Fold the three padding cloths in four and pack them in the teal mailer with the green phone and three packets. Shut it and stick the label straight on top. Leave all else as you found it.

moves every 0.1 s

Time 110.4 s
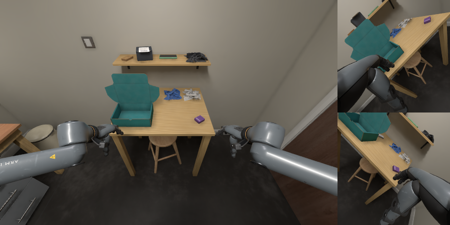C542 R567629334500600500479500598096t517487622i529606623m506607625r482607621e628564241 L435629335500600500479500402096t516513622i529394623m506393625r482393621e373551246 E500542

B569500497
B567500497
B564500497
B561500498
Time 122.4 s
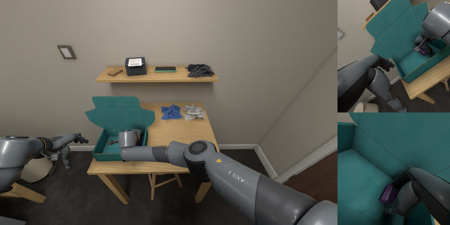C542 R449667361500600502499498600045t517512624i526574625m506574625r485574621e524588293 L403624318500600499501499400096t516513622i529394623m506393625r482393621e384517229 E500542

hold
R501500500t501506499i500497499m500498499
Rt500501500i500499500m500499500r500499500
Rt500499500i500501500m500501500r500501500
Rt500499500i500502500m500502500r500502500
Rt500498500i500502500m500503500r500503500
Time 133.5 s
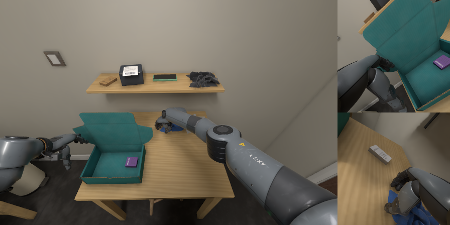C542 R489669389498600501418498557046t517516624i526578625m506578625r485579621e540581303 L403624318500600500501500400096t516513622i529394623m506393625r482393621e384517229 E500542

R500502500
hold
hold
Rt500502500i500498500m500498500r500498500
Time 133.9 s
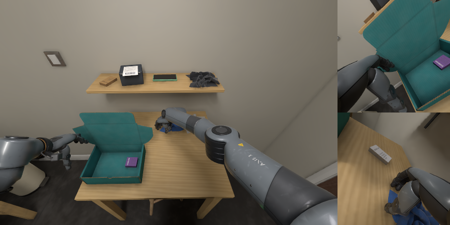C542 R489669389498600501418498557047t517515624i526578625m506578625r485579621e539581303 L403624318500600500501500400096t516513622i529394623m506393625r482393621e384517229 E500542

Rt501504500m500499500r501494500
Rt501509499i500495499m500498499
Rt501513498i500494499m500497499r500495500
Rt501513498i500494499m500496499r500497500
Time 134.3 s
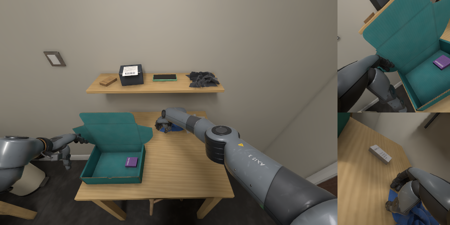C542 R489669389499600501418498557034t517523623i526572624m506575624r485572621e539581303 L403624318500600500501500400096t516513622i529394623m506393625r482393621e383517229 E500542

Rt501513498i499493499m500495500r500497500
Rt500507499i500496500r500496500
Rt500506499i500496500m500496500r500496500
Rt500506499i500495499m500496499r500496500
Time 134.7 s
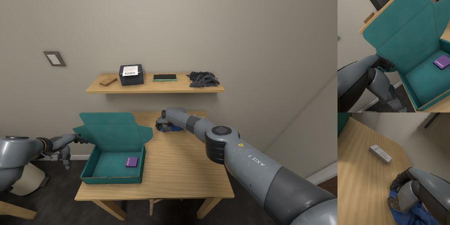C542 R489669389498600501418498557020t517532621i525567624m506570624r486568621e539581302 L403624318500600499501499400096t516513622i529394623m506393625r482393621e384517229 E500542

Rm500496499r500496500
Rt501506499i500495499m500496500
Rt501506499i500495500m500496500r500497500
Rt501508498i500494499m500495500r500497500
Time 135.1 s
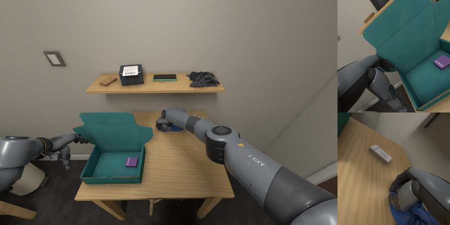C542 R489669389498600501418498557007t518539620i525561623m506565623r486564621e539581302 L403624318500600499501499400096t516513622i529394623m506393625r482393621e384517229 E500542

Rt501509497i499493499m500495499r500497500
R500501500t500509497i500494498m500495499r500496500
Ri500495499m500496499e500500500
Rt500504499m500497500r500497500
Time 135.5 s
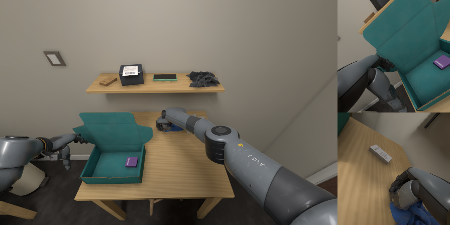C542 R489669389498600501418498557000t518545619i524557622m506560622r486560621e539581302 L403624318500600500501500400096t516513622i529394623m506393625r482393621e384517229 E500542

Rt500502500i500496499r500498500
Rt500500501i500497500r500497500
Rt501502500m500498500
Ri500497500r500498500
Rt501509497i499493498m500496500r500498500
Rm500496499r500498500
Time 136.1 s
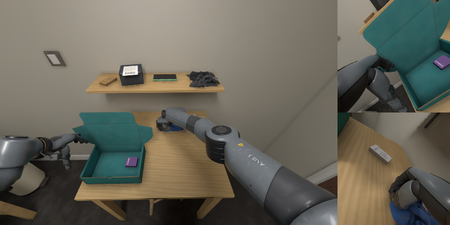C542 R489669389498600501418498557000t518545620i524555623m506558623r487556621e539581303 L403624318500600500501500400096t516513622i529394623m506393625r482393621e384517229 E500542

Rt502514494i499490496m500494498r500498500
Rt502514494i499489496m500494498r500498500
Ri499488495r500498500
Rt504513494m500496499r500498500
Rt504514494i499487495r500498500
Rm500495498
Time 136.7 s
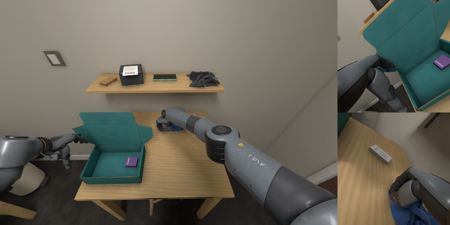C542 R489669389498600501418498557000t516549619i524555623m506554623r487553621e539581303 L403624318500600500501500400096t516513622i529394623m506393625r482393621e384517229 E500542

Rt504514493
Rt504515493i499486494r500499500
Rm500495498
Rr500499500
Rm500494498r500499500e502505498
Ri499485494
Rt504515492r500499500e504508497
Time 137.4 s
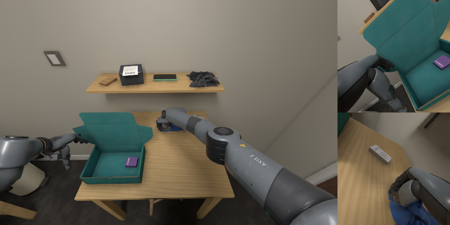C542 R489669389498600501418498557000t516549620i524555624m506553624r487551621e540582302 L403624318500600500501500400096t516513622i529394623m506393625r482393621e384517229 E500542

Rt504516492m500494497
Rr500499500e500509496
hold
Re495507495
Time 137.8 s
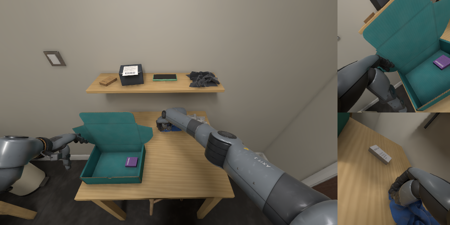C542 R489669389498600501418498557000t516549620i524554624m506553624r487550621e540585301 L403624318500600500501500400096t516513622i529394623m506393625r482393621e384517229 E500542

hold
R502498498e509512497
R504493496e528519495
R506487495i499485493
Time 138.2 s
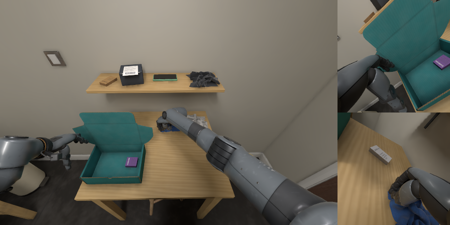C542 R490668388498600501418498557000t516549620i524554624m506553624r487550621e545591299 L403624318500600499501499400096t516513622i529394623m506393625r482393621e384517228 E500542

R505487494
R504488494
R504488493
R509488489500502501500
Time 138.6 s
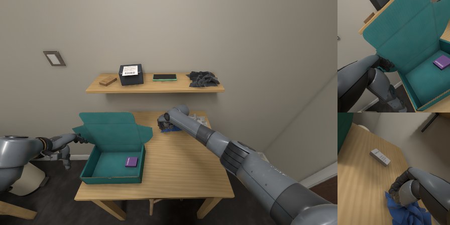C542 R492662385498600501418498557000t516549620i524554624m506553624r487550621e556594297 L403624318500600499501499400096t516513622i529394623m506393625r482393621e384517228 E500542

R515488483501505501500
R519488478501507501500
R519488477501507502500
R518489478501507502500
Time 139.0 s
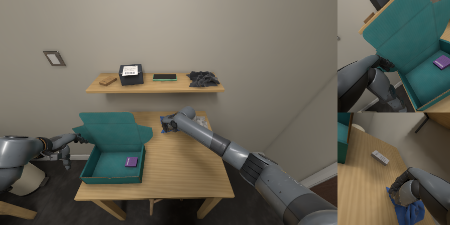C542 R499657377497600503423495564000t516549620i524554624m506553624r487550621e572601290 L403624318500600499501499400096t516513622i529394623m506393625r482393621e383517229 E500542

R518489479501507501500t503511495i499488495m500495498r500502500
R518489479500507501500t502503498i499493497m500498499
R518490478500506501500t501496501i500498499m500501500
R519489478501506502500t500492502i500500501m500502501
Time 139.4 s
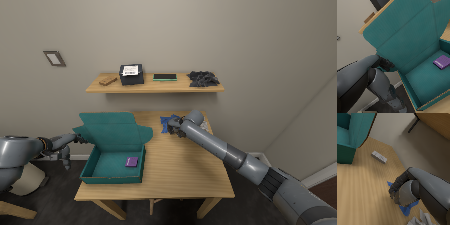C542 R507652367495600505430493571000t516547620i524555624m506553624r487551621e584606280 L403624318500600499501499400096t516513622i529394623m506393625r482393621e384517228 E500542

R519489478501507502500
R517487478502506502500
R515484477503505502500t501500500i500498499m500499500
R514482477503505502500t502512495i499492496m500496498
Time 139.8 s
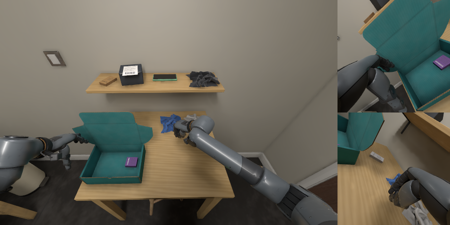C542 R514646358493599509438488577000t516541622i524554625m506555625r487551621e593608269 L403624318500600499501499400096t516513622i529394623m506393625r482393621e384517228 E500542

R514482477503504502500t503522490i499487493m500493496
R514482477503504502500
R514483476503504503500t500490503i500503501m500501501
R514483476503505503500t500493503i500500502m500499502
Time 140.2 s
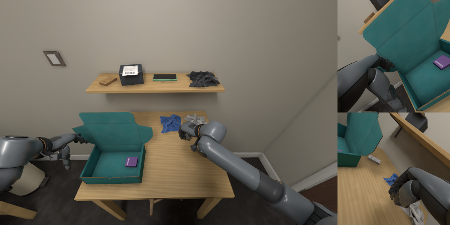C542 R520638348490598515443482580000t516545620i524554624m506553624r487551621e600609257 L403624318500600499501499400096t516513622i529394623m506393625r482393621e384517228 E500542

R514483477504505502500
R514483477504504502500t500499501m500499500
R514483478503504502500i500498499
R509488485502503502500t501502500
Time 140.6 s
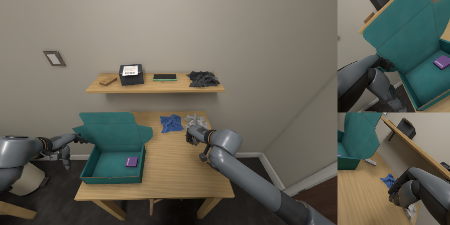C542 R526630338487597521450475583000t516539623i524553625m506552625r487551621e605609244 L403624318500600499501499400096t516513622i529394623m506393625r482393621e384517229 E500542

hold
R500500500t501502499i500497499m500499499
Rt502512496i499490497m500495498
R497503506500499499500t502510496i499492497m500498498r500502500
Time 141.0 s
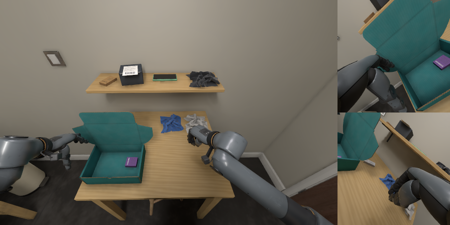C542 R527629336487597522451474583000t516541622i524551625m506551624r487551621e606608242 L403624318500600499501499400096t516513622i529394623m506393625r482393621e384517228 E500542

R490510517500496497500t501494500i501508500m500511501r499509501
R485515527500494496500t500476502i502526501m500531503r498527501
R484517531500494495500t500469501i503531501m500531501r497530500
R483517531499494495500t500473501i502520500
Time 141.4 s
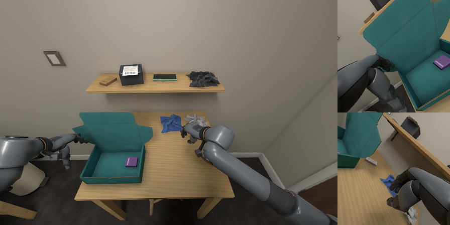C542 R522634346491597521444477579035t517523624i526572626m506576626r485574622e602609254 L403624318500600500501500400096t516513622i529394623m506393625r482393621e384517228 E500542

R483516530500494495500i501513499m500509498r499511499
R483516529500494495500
R484516528500494496500m500502500
R484516529500494496500
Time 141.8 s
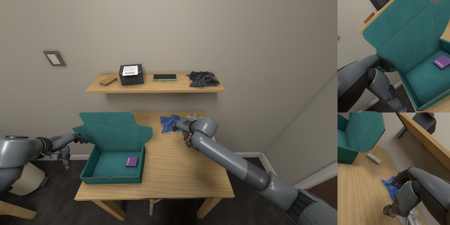C542 R515642359496598520435482574060t517508624i527585625m506585624r484585621e594608268 L403624318500600500501500400096t516513622i529394623m506393625r482393621e384517229 E500542

R483517530500494495500
R484515528500494495500
R486511523501493496500
R488509519501493497500
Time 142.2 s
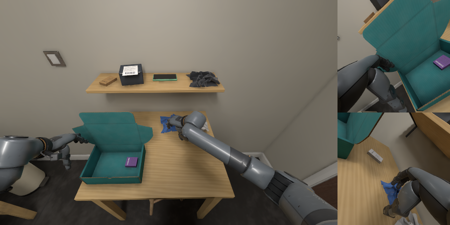C542 R508648371501598519427488567061t517508624i527585625m506585625r484585621e585605280 L403624318500600499501499400096t516513622i529394623m506393625r482393621e384517228 E500542

R489508518501493497500
R489508519501493496500
R488509519501492496500
R488509519501492497500
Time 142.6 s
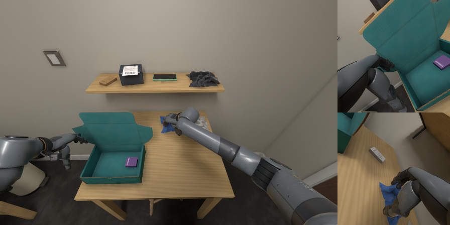C542 R503652380505598521419491558061t517508624i527585625m506585625r484585621e577601288 L403624318500600500501500400096t516513622i529394623m506393625r482393621e384517228 E500542

R488509519501492497500
R488509519501493496500
R488509518501493496500
R490509515501494497500
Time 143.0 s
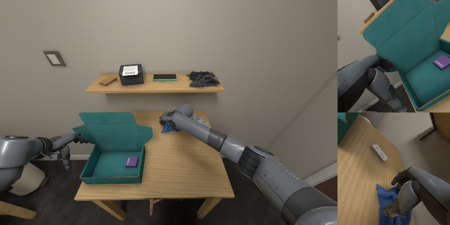C542 R498657388507597522413495549061t517508624i527585625m506585625r484585621e566595296 L403624318500600500501500400096t516513622i529394623m506393625r482393621e384517228 E500542

R494509510501497499500
R498510506
R499510504
R499511504
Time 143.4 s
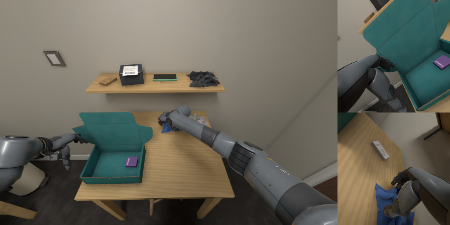C542 R496661391508597523411496546061t517508624i527585625m506585625r484585621e560594297 L403624318500600500501500400096t516513622i529394623m506393625r482393621e384517228 E500542

R498511505
R498509503
R499504501
hold
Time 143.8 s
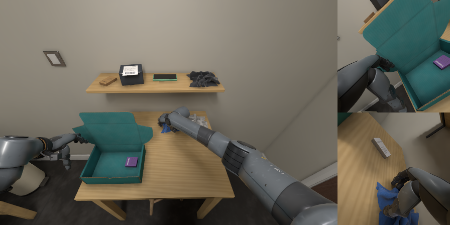C542 R496665393508597523411496546061t517508624i527585625m506585625r484585621e556594298 L403624318500600499501499400096t516513622i529394623m506393625r482393621e384517228 E500542

hold
hold
R500503500
R500506500
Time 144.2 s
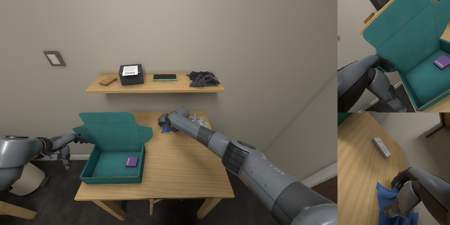C542 R496665393508597523412496546061t517508624i527585625m506585625r484585621e555594298 L403624318500600499501499400096t516513622i529394623m506393625r482393621e384517228 E500542

R500506500
R500506500
R500506500
R500505500
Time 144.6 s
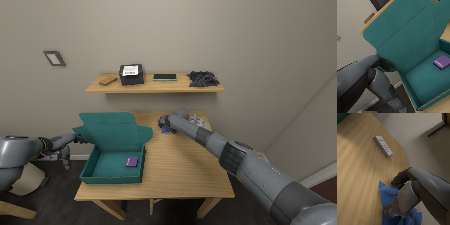C542 R496668393508597523412496546061t517508624i527585625m506585625r484585621e553594298 L403624318500600499501499400096t516513622i529394623m506393625r482393621e384517228 E500542

R500503500
hold
hold
Rt500503500i500498500m500498500r500498500
Rt501506500r500495500
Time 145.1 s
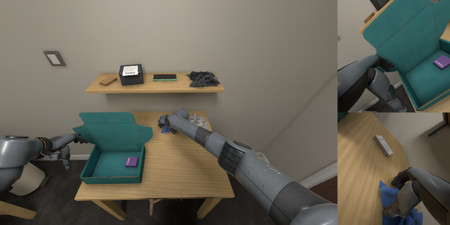C542 R496668393508597523412496546060t516508624i527584625m506584625r484584621e552594298 L403624318500600500501500400096t516513622i529394623m506393625r482393621e384517229 E500542

Rt501513499i500494499m500496499
Rt501518498i499492499m500495499r500496500
Rt501519498i499490499m500494499r500496500
Ri499492500m500493500r501494500
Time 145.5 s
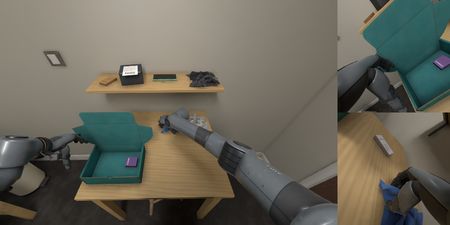C542 R496668393508597524412496546036t517525622i526575624m506578624r485578621e552594298 L403624318500600500501500400096t516513622i529394623m506393625r482393621e384517228 E500542

Rt501506500r501494500
Rt500498500i500498500m500498500r500497500
Rt500492501i500502500m500501500r500501500
Rt499488501i500504500m500503500r500504500
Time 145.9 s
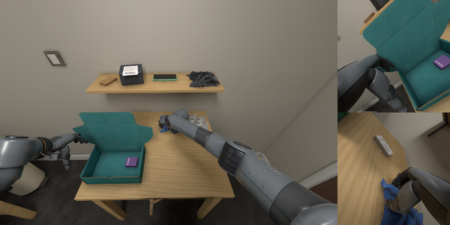C542 R496668393507597524412495546035t517524622i526574624m506576624r485575621e553594298 L403624318500600500501500400096t516513622i529394623m506393625r482393621e384517229 E500542

Ri500504501m500503501
Rt500491501i500504500
Rt500496501i500499500m500498500r500498500
hold
Rt501502500m500499500r500495500
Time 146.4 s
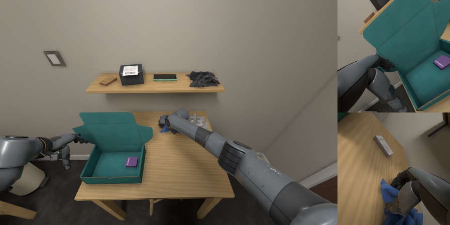C542 R496668393508597524412496546042t516518623i526576625m506576624r485576621e553594298 L403624318500600500501500400096t516513622i529394623m506393625r482393621e384517229 E500542

Rt501507500i500496500m500499500r500495500
Rt501511499i500495500m500498500
Rt501517497i499491499m500496499
Rt502521495i499489498m500493499r500497500
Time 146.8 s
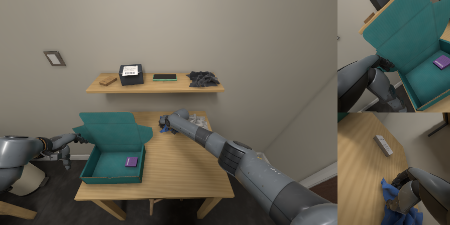C542 R496668393508597524412496546029t517528622i526572625m506574624r485571621e552594298 L403624318500600500501500400096t516513622i529394623m506393625r482393621e384517229 E500542

Rt501516496i499489498m500493499r500496500
Rt501510497i499491498m500494499r500495500
Rt500504499m500495499r500495500
Rt500502500i500496499r500495500
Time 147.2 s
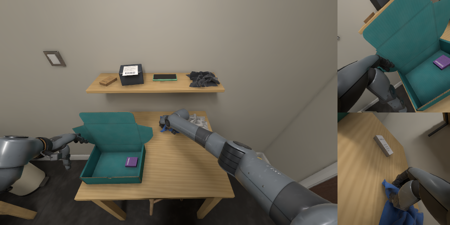C542 R496669393508597523412496546005t518543618i525561622m506567623r486566621e553594298 L403624318500600500501500400096t516513622i529394623m506393625r482393621e384517229 E500542

Ri500497500m500497500
Rt500499501i500499500r500497500
Rt500498502i500500501r500498500
Rt500500501i500498500m500498500r500497500
Ri500499500
Rt500502500i500498500m500498501r500498500
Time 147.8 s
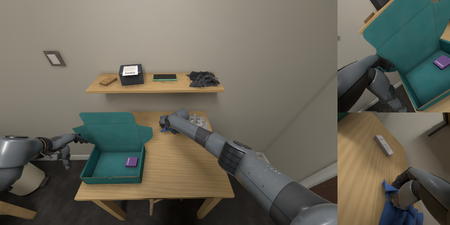C542 R496669393508597523412496546003t518542620i525559623m506563623r486560621e553594298 L403624318500600500501499400096t516513622i529394623m506393625r482393621e384517229 E500542

Rt500503499i500497500m500498500r500498500
Rm500497500
Rt500504498i500496499m500497499r500498500
Rt501505499
Rt501506498i500495498m500498499
hold
Rt501509497i499493498m500496499r500499500
Rt501510496
Rt502511495i499492497
Rt502515494i499489496m500495498r500499500
Rt503518492i499487495m500494498
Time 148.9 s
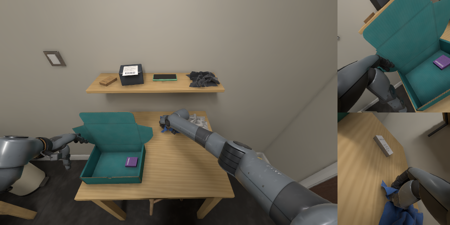C542 R496668393507597524412496546000t517543621i525558623m506560623r487557621e553594298 L403624318500600500501500400096t516513622i529394623m506393625r482393621e384517229 E500542

R501497499
R503493498t503519491m500494498r500499500
R503489497t503516493i499488496
R503488496t502509497i499492498m500497499r500499500
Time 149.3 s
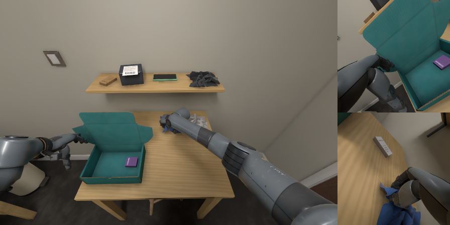C542 R496666392508597523411496546000t517544621i525558624m506559623r487556621e557594297 L403624318500600499501499400096t516513622i529394623m506393625r482393621e384517228 E500542

R503489496t502504499i500494499m500498500r500499500
R503490497t502505498r500498499
R503490497m500497499
R503490497t501507498i500494498
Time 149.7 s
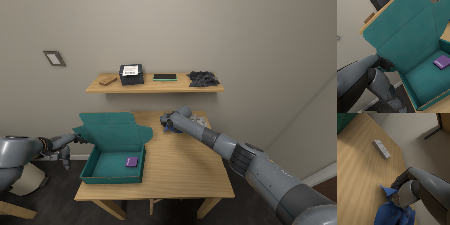C542 R498661390508597523412496546000t517542621i524557624m506558624r487554621e562595297 L403624318500600499501499400096t516513622i529394623m506393625r482393621e384517228 E500542

R502494498r500499500
hold
R500500500m500497499
hold
